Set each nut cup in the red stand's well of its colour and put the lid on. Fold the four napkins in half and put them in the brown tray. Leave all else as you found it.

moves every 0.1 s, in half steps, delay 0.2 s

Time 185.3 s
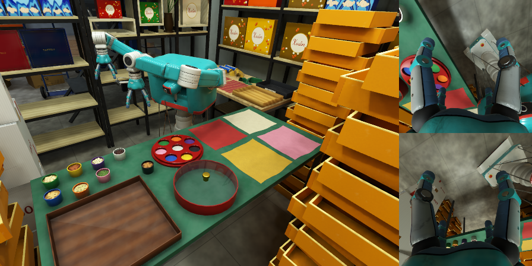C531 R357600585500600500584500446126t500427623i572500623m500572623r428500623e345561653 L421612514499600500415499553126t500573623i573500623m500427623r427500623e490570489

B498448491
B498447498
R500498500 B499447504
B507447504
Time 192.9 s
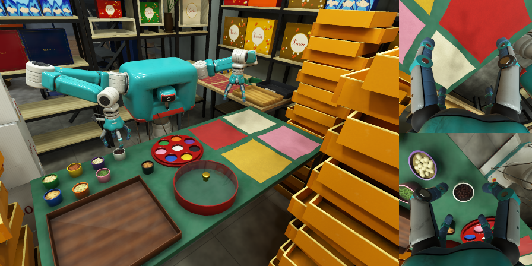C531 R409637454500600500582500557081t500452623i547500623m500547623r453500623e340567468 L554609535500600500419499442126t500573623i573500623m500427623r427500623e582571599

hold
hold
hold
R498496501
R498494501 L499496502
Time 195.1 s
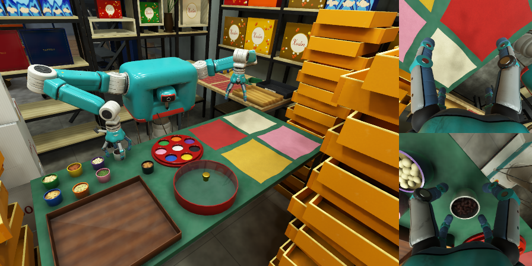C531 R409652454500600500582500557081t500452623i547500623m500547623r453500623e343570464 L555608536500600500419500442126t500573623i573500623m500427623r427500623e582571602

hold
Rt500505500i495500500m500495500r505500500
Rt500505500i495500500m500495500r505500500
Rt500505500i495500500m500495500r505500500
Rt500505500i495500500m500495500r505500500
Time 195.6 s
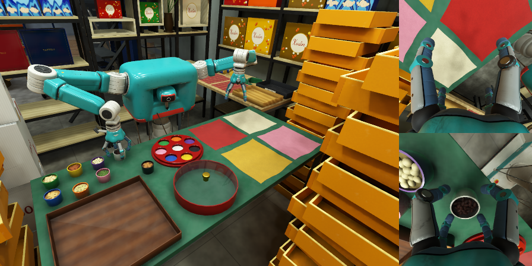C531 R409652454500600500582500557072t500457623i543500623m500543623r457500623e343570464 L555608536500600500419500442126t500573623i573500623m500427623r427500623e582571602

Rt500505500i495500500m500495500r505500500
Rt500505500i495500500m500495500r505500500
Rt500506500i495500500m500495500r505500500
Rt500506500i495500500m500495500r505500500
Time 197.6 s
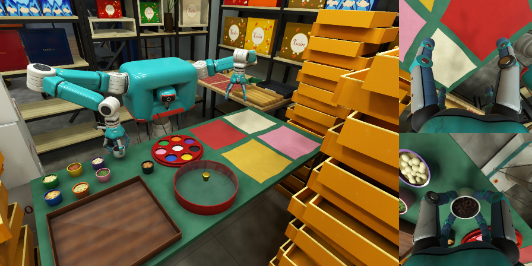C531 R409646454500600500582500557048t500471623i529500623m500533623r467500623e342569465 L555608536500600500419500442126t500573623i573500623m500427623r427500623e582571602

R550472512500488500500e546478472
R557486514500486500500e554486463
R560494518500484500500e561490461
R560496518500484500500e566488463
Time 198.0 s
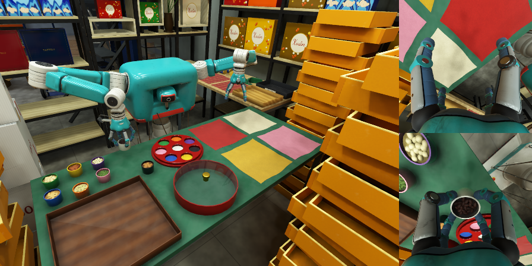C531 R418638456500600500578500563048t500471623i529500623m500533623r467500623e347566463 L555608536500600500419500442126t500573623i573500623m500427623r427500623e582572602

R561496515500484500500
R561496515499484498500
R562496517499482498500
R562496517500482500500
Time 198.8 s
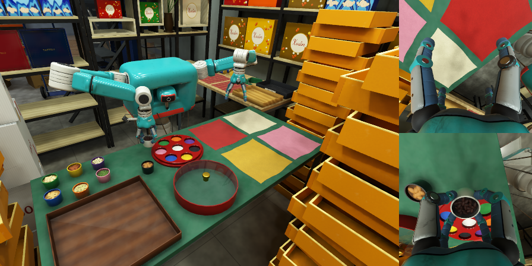C531 R445638462500600500560500580048t500471623i529500623m500533623r467500623e375562450 L555608536500600500419500442126t500573623i573500623m500427623r427500623e582571602

R561494515499484498500e568496496
R562496517500484500500e571494500
R562496517500482500500
R561496515499482498500
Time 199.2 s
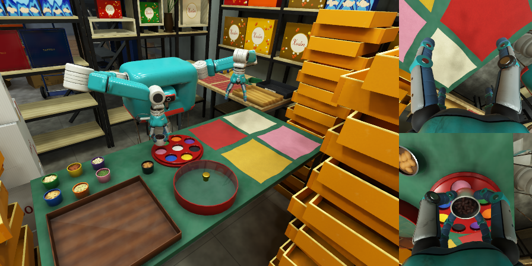C531 R458637465500600500550500587048t500471623i529500623m500533623r467500623e390562448 L555608536500600500419500442126t500573623i573500623m500427623r427500623e582571602

R559500516499484498500
R557504516498486501500
R545514511498490501500
R527524506
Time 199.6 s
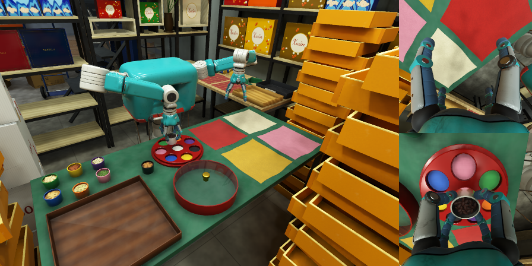C531 R472638469500600500538500592048t500471623i529500623m500533623r467500623e404563448 L555608536500600500419500442126t500573623i573500623m500427623r427500623e582571602

R511522503
R503514503
R499506502
hold
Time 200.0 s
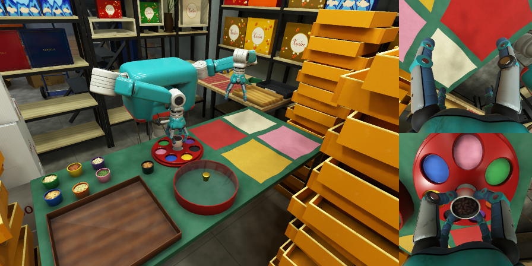C531 R477643470500600500535500594048t500471623i529500623m500533623r467500623e412566449 L555608536500600500419500442126t500573623i573500623m500427623r427500623e582571602

Ri487501496r513501497
Ri487501496r513501497
R501498502i487501496r513501497
R501502502i487501496r513501496
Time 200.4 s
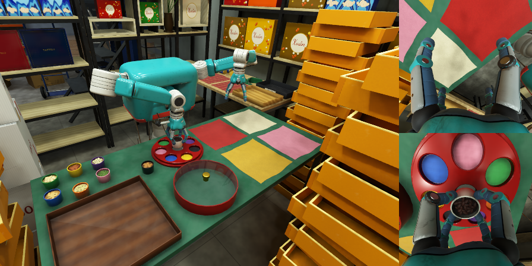C531 R477643470500600500535500594048t500471623i529500623m500533623r467500623e412566448 L555608536500600500419500442126t500573623i573500623m500427623r427500623e582571602

R501508502t500510497i487501496r513501496
R501514502i487501496r513501496
R499516502i487501496r513501497
R499516502i487502496r513501497
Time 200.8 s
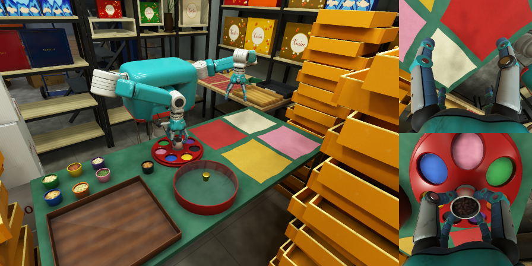C531 R477645470500600500535500594048t500471623i529500623m500533623r467500623e413567448 L555608536500600500419500442126t500573623i573500623m500427623r427500623e582571602

R499516502i487502496r513501497
R501512502i487502496r513502496
R498506501i487502496r513502496
R498500501i487502496r513502496
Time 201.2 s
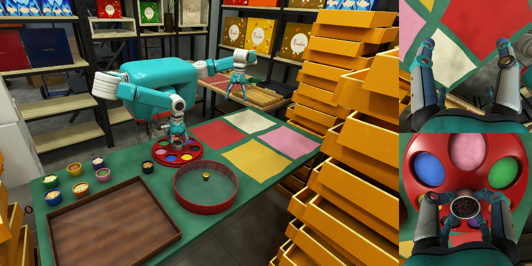C531 R477649470500600500535500594048t500471623i529500623m500533623r467500623e414569448 L555608536500600500419500442126t500573623i573500623m500427623r427500623e582571602

Ri487502496r513502496
Ri487502496r513502496
R498500501500498500500i487502496r513502496
Ri487502496r513502497
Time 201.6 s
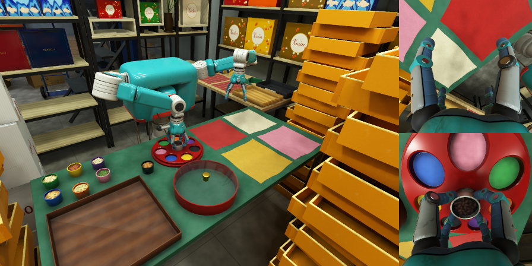C531 R477650470500600500535500594048t500471623i529500623m500533623r467500623e414570448 L555608536500600500419500442126t500573623i573500623m500427623r427500623e582571602

R498500501500500500500i487502496r513502497
Rt500508498i490501497m500488497r510501498
Rt500503499i497500499m500496499r503500499
Rt500499500i501500500m500501500r499500500
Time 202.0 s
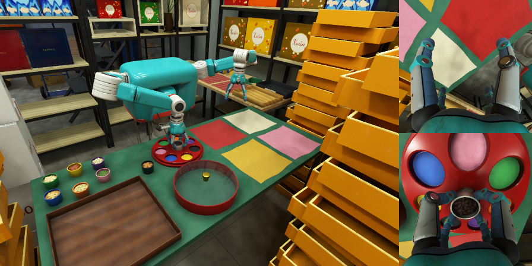C531 R477650470500600500535500594048t500471623i529500623m500533623r467500623e414570448 L555608536500600500419500442126t500573623i573500623m500427623r427500623e582571602

Rt500498500i502500500m500502500r498500500
Rt500497500i503500500m500503500r497500500
Rt500496500i504500500m500504500r496500500
Rt500494500i506500500m500505500r495500500
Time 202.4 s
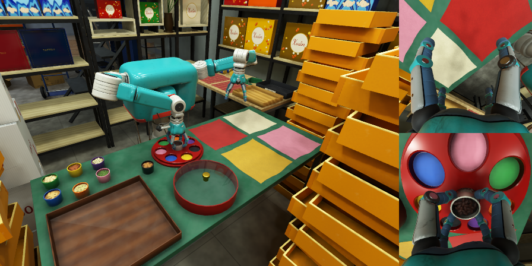C531 R477650470500600500535500594052t500469623i531500623m500535623r464500623e414570448 L555608536500600500419500442126t500573623i573500623m500427623r427500623e582571602

Ri505500500m500502500r498500500
Rr501500500
Ri502500500m500499500
hold
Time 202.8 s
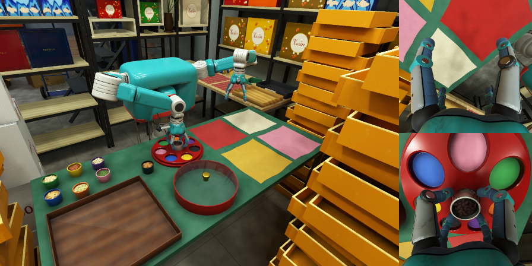C531 R477650470500600500535500594062t500463623i536500623m500539623r461500623e414570448 L555608536500600500419500442126t500573623i573500623m500427623r427500623e582571602

hold
R501482502
R498462501
R494440495
R488428487
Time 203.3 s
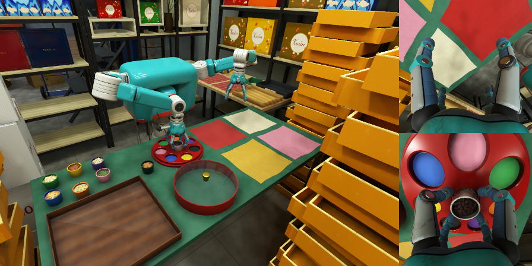C531 R477649470500600500535500594062t500463623i537500623m500538623r462500623e413569448 L555608536500600500419500442126t500573623i573500623m500427623r427500623e582571602

R471446465500496500500
R453472441500492500500
R443490429500492500500e429498492
R441496428500492500500
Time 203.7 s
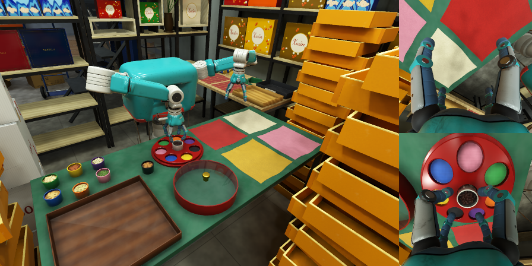C531 R474637466500600500534500594062t500463623i537500623m500538623r462500623e407564448 L555608536500600500419500442126t500573623i573500623m500427623r427500623e582571602

R443496427500490500500
R440498426500490500500
R442498426500492500500
R443498429500492500500
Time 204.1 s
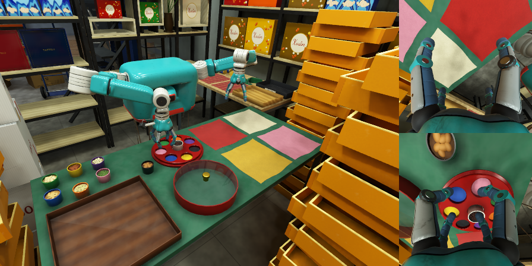C531 R462636451500600500527500596062t500463623i537500623m500538623r462500623e391565447 L555608536500600500419500442126t500573623i573500623m500427623r427500623e582571602

R452504439500492500500
R463510455
R477516473
R491516490
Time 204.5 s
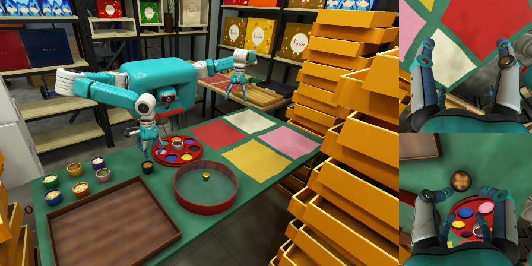C531 R450636435500600500521499598062t500463623i537500623m500538623r462500623e380567447 L555608536500600500419500442126t500573623i573500623m500427623r427500623e582571602

R498510499
hold
hold
hold
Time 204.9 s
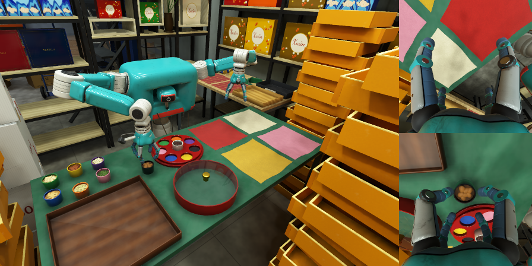C531 R447640432500600500521500598062t500463623i537500623m500538623r462500623e378569447 L555608536500600500419500442126t500573623i573500623m500427623r427500623e582571602

R501502502t500494500i506500500m500506500r494500500
R500506500
R499514498
R499518498m500502500
R499522498e506502498
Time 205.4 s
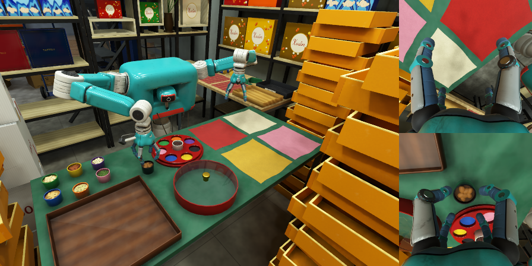C531 R447641432500600500521500598069t500458623i541500623m500542623r459500623e378570447 L555608536500600500419500442126t500573623i573500623m500427623r427500623e582571602

R500524500
R500524500
R498524501
R498520501
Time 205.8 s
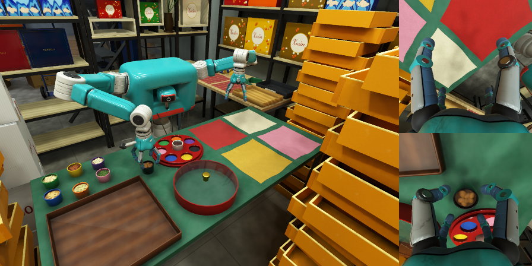C531 R447646431500600500521500598073t500457623i543500623m500543623r457500623e380571446 L555608536500600500419500442126t500573623i573500623m500427623r427500623e582571602

R499514502
R499510502
R501506502
R500502500
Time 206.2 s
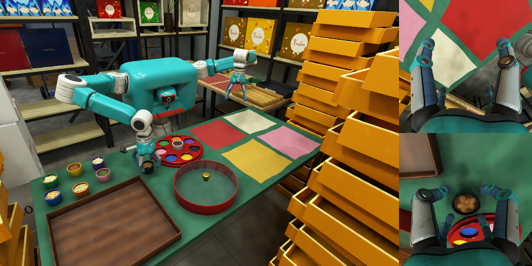C531 R447651431500600500521500598073t500457623i543500623m500543623r457500623e380573445 L555608536500600500419500442126t500573623i573500623m500427623r427500623e582571602

hold
hold
hold
Rt500505500i495500500m500495500r505500500
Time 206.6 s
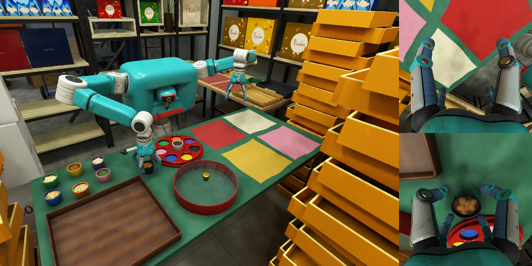C531 R447652431500600500521500598073t500457623i543500623m500543623r457500623e381574445 L555608536500600500419500442126t500573623i573500623m500427623r427500623e582571602

hold
Rt500505500i495500500m500495500r505500500
Rt500505500i495500500m500495500r505500500
Rt500506500i495500500m500495500r505500500
Rt500506500i495500500m500495500r505500500
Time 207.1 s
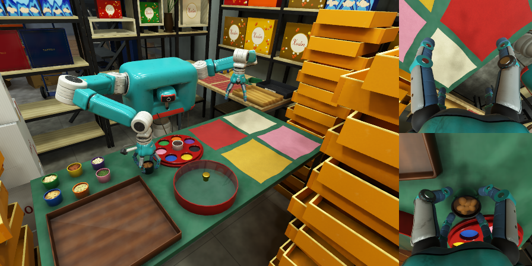C531 R447652431500600500521500598063t500462623i538500623m500539623r461500623e381574445 L555608536500600500419500442126t500573623i573500623m500427623r427500623e582571602

Rt500506500i495500500m500495500r505500500
Rt500506500i495500500m500495500r505500500
Rt500506500i495500500m500500499r505500500
Rt500503499i498500499m500497499r502500499
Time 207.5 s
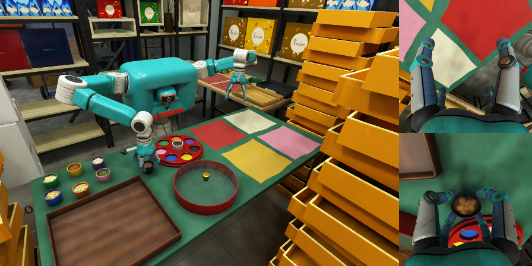C531 R447652431500600500521500598051t500469624i533500623m500534624r467500623e381573445 L555608536500600500419500442126t500573623i573500623m500427623r427500623e582571602

Rt500506498i493500498m500491498r507500498
Rt500509496i488500496m500485496r512500496
Rt500510496i486500496m500484496r514500496
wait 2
R499486502
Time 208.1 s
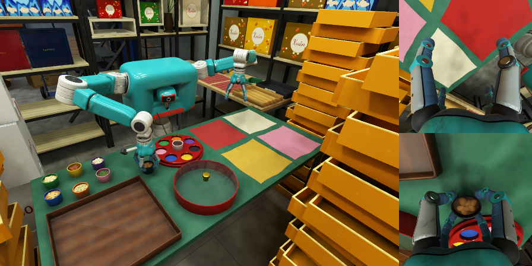C531 R447652431500600500521500598048t500471623i531500623m500533623r469500623e381574445 L555608536500600500419500442126t500573623i573500623m500427623r427500623e582571602

R499472502
R500454500 L499496502
R501442502
R509434508500498500500
R520436519
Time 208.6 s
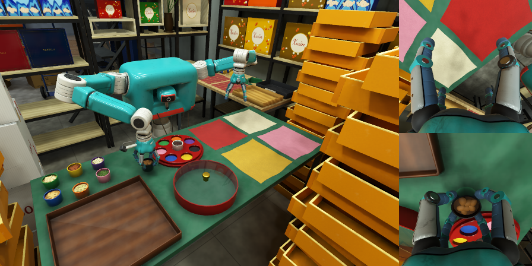C531 R447648431500600500521500598048t500471623i531500623m500533623r469500623e380572446 L555608536500600500419500442126t500573623i573500623m500427623r427500623e582571602

R541456532500496500500
R557480543500494500500
R563496550500494500500
R565498549500496500500e565490499
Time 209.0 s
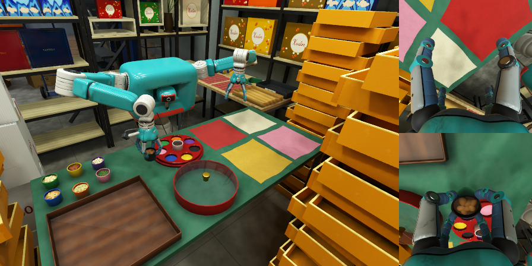C531 R452636435500600500519500598048t500471623i531500623m500533623r469500623e382567447 L555608536500600500419500442126t500573623i573500623m500427623r427500623e582571602

R565496549500496500500e570492502
R565496549500494500500
R565498549500494500500
R565496549500494500500
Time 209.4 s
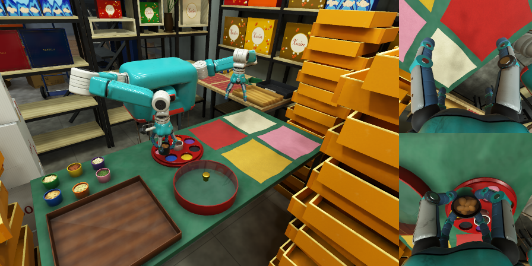C531 R466635445500600500515500599048t500471623i531500623m500533623r469500623e396566446 L555608536500600500419500442126t500573623i573500623m500427623r427500623e582571602

R565496549499494498500
R565496549499494498500
R565496549500494500500
R564498547500496500500i487501496r513501496
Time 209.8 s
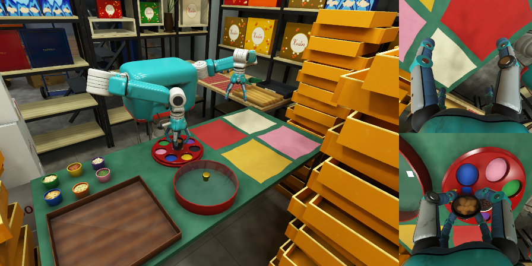C531 R481635456500600500511500599048t500471623i531500623m500533623r469500623e410566448 L555608536500600500419500442126t500573623i573500623m500427623r427500623e582571602

R560502547498496499500i487501496r513501496
R552506541498494499500i487501496r513501496
R533520526i487501496r513501496
R512532511i487501496r513501496
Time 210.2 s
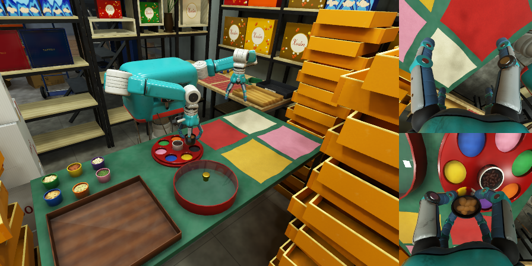C531 R495636466500600500507500600048t500471623i531500623m500533623r469500623e425567453 L555608536500600500419500442126t500573623i573500623m500427623r427500623e582571602

R501528502i487502496r513502496
R498516501i487502496r513502496
R498506501i487502496r513502496
Ri487502496r513502496
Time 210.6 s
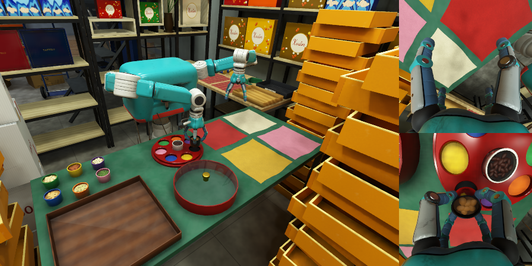C531 R499642469500600500505500600048t500471623i531500623m500533623r469500623e431571455 L555608536500600500419500442126t500573623i573500623m500427623r427500623e582572602

Ri487502496r513502496
Ri487502496r513502496
Ri487502496r513502496
R498502501i487502496r513502496
R498510501i487502496r513502496
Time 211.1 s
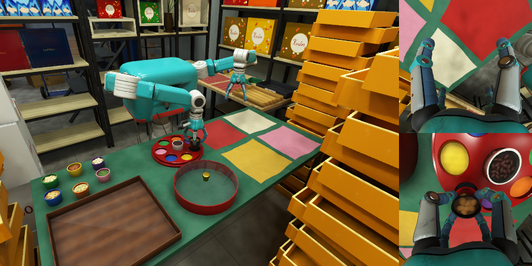C531 R499643469500600500505500600048t500471623i531500623m500533623r469500623e431571454 L555608536500600500419500442126t500573623i573500623m500427623r427500623e582571602

R496516501i487502496r513502496
R496518501t500509497i487502496r513502496
R498518501i487502496r513502496
R501516502i487502496r513502496
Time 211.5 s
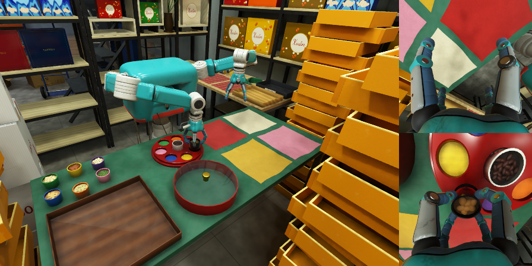C531 R499646469500600500505500600048t500471623i531500623m500533623r469500623e431573454 L555608536500600500419500442126t500573623i573500623m500427623r427500623e582572602

R501510502i487502496r513502496
R498506501i487502496r513502496
R498502501i487502496r513502496
Ri487502496r513502496
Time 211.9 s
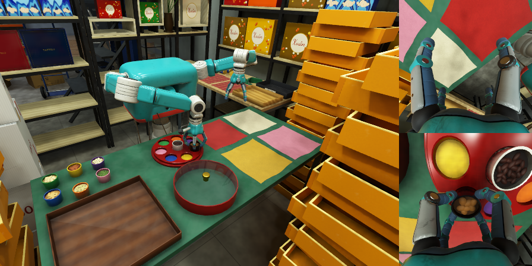C531 R499650469500600500505500600048t500471623i531500623m500533623r469500623e431575454 L555608536500600500419500442126t500573623i573500623m500427623r427500623e582572602

Ri487502496r513502496
Ri487502496r513502496
Rt500507498i490502497m500488497r510502497
Rt500502499i497501499m500496499r503501499
Rt500499500i501500500m500501500r499500500
Rt500498500i502500500m500502500r498500500
Rt500497500i503500500m500503500r497500500
Rt500496500i504500500m500504500r496500500
Rt500494500i504500500m500504500r496500500
Rm500501500
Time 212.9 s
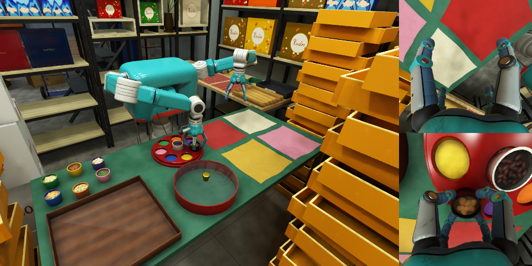C531 R499650469500600500505500600053t500468623i533500623m500536623r466500623e431575454 L555608536500600500419500442126t500573623i573500623m500427623r427500623e582572602

hold
hold
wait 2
R499482502
R498462501
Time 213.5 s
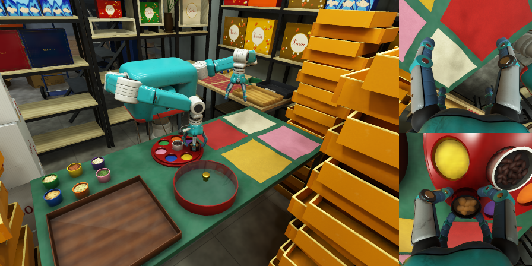C531 R499650469500600500505500600062t500462623i537500623m500538623r463500623e431575454 L555608536500600500419500442126t500573623i573500623m500427623r427500623e582571602

R491440498
R480430496500502500500e475456499
R452446487501504502500
R425472479501506502500
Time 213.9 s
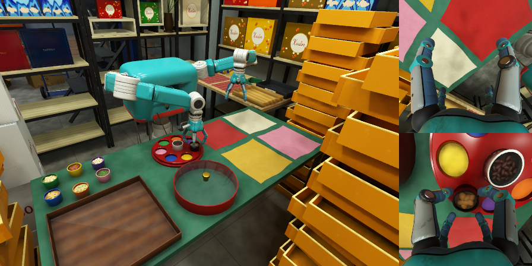C531 R498643469500600500506500600062t500462623i537500623m500538623r463500623e430571454 L555608536500600500419500442126t500573623i573500623m500427623r427500623e582572602

R409490475502508499500
R406496474502508499500
R407498476500506500500
R409498475500508500500
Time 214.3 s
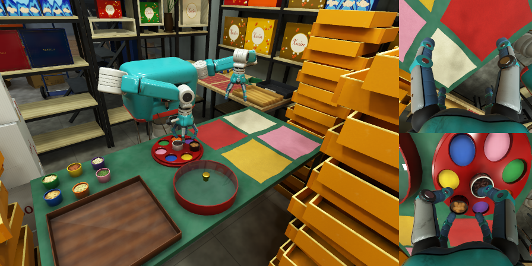C531 R484636464500600500510500600062t500462623i537500623m500538623r462500623e415565450 L555608536500600500419500442126t500573623i573500623m500427623r427500623e582571602

R406498474501508502500
R406498474501508502500
R409496475500508500500
R411496475500506500500
